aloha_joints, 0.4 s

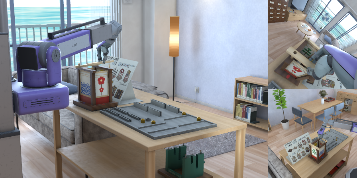R joints -31 97 198 33 -81 -65, 599 462 1073, 0 0 -100, -10 99 0, 18, tips 15 30 122, 24 63 123, 6 63 122, -8 29 68, -17 30 60. Torso joints 696. Base. Camera -507 -1617 1399, 53 82 -21, 84 -54 -1
[-0.549, 1.687, 0.198, 0.583, -1.406, -1.137, 0.20, 0.015, 0.030, 0.122, 0.024, 0.063, 0.123, 0.006, 0.063, 0.122, -0.008, 0.029, 0.068, -0.017, 0.030, 0.060, 0.696, 0.000, 0.000, 0.000]

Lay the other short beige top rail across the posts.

[-0.551, 1.675, 0.207, 0.580, -1.430, -1.130, 0.04, 0.016, 0.037, 0.120, 0.024, 0.060, 0.122, 0.006, 0.060, 0.122, -0.008, 0.029, 0.067, -0.016, 0.031, 0.061, 0.696, 0.000, 0.000, 0.000]
